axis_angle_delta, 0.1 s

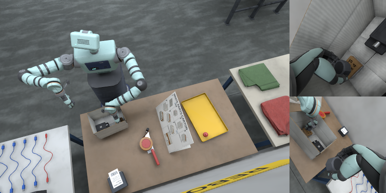R 419 -203 352, -17 -7 -98, 91 37 -18, 35, tips 13 15 104, 18 63 105, 4 62 105. L 508 94 103, -30 6 -95, -92 -27 28, 35, tips 13 -14 104, 19 -62 105, 4 -60 105. Base. Camera 986 286 1480, -43 4 -90, 14 99 -2

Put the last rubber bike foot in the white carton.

right position: 0.0 0.0 0.0; gripper: 2.0; thumb: 0.2 2.2 -0.5; index: -0.1 -1.4 -0.3; middle: 0.0 -0.8 -0.2
left position: 0.0 0.0 -2.3; rotation: -0.29 -0.95 -0.11 0.2; gripper: 2.0; thumb: 0.2 -2.0 -0.4; index: -0.1 1.3 -0.4; middle: 0.0 0.5 -0.2
base: 0.0 0.0 0.0
